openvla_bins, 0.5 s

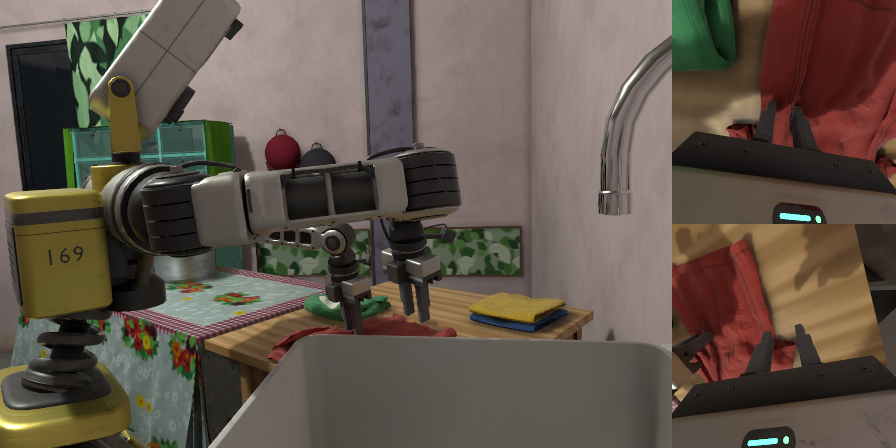R 153 167 1037, 16 94 31, 57 17 -81, 31. L 40 232 1223, 17 96 21, 57 8 -82, 22. Base. Camera 400, -5 -99 -12

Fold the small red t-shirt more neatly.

128 128 128 128 128 128 73 126 128 131 128 128 128 34 128 128 128
